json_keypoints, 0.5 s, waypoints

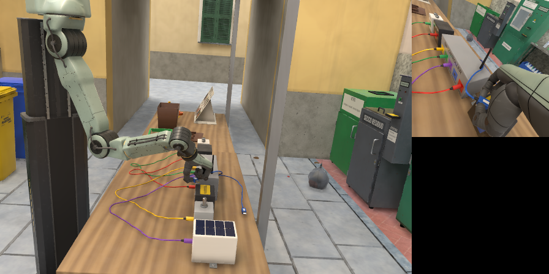R 464 356 117, -19 1 -98, 4 100 0, 3, tips 21 40 128, 24 71 131, 8 54 76, -14 52 67. Base. Camera 1423 -450 697, -71 64 -29, 65 76 7
{"arm": {"points": [487.0, 355.9, 234.3, 463.2, 345.0, 116.6, 464.1, 367.9, 116.6], "thumb": [20.9, 40.5, 128.3], "index": [24.3, 71.3, 130.7], "middle": [8.3, 53.6, 76.1], "ring": [-13.6, 52.0, 67.4]}, "base": [0.0, 0.0, 0.000]}

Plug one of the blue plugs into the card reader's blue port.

{"arm": {"points": [404.0, 241.4, 146.6, 383.6, 225.6, 29.0, 376.1, 244.1, 29.5], "thumb": [25.1, 61.4, 116.8], "index": [28.5, 51.0, 117.7], "middle": [8.3, 53.8, 76.4], "ring": [-13.6, 51.6, 67.6]}, "base": [0.2, 0.0, 0.000]}
